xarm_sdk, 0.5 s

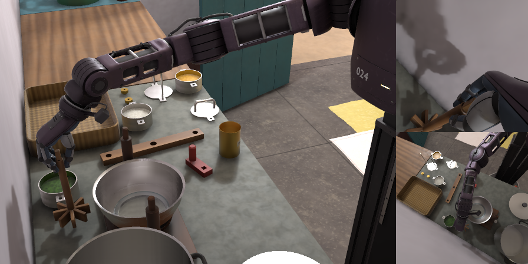R 699 -257 180, 0 0 -100, 100 0 0, 9, tips 12 26 105, 18 49 106, 3 46 105, -11 41 102, -23 42 92. Base. Camera 779 591 782, -36 -76 -55, -90 44 -1
arm.set_servo_cartesian([699.4, -257.4, 179.5, 179.9, -0.3, 89.9])
arm.set_gripper_position(95)
arm.move_thumb(12.4, 25.7, 104.7)
arm.move_index(17.7, 48.6, 106.3)
arm.move_middle(3.3, 46.1, 105.5)
arm.move_ring(-10.5, 40.6, 101.8)
arm.move_little(-23.3, 42.2, 91.7)
base.move(0.0, 0.0, 0.0)

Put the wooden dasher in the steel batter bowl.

arm.set_servo_cartesian([687.5, -253.4, 289.5, 179.9, -0.3, 91.2])
arm.set_gripper_position(0)
arm.move_thumb(14.3, 39.3, 100.8)
arm.move_index(17.1, 39.6, 102.9)
arm.move_middle(3.9, 42.3, 104.0)
arm.move_ring(-10.5, 40.4, 101.7)
arm.move_little(-23.1, 42.0, 91.6)
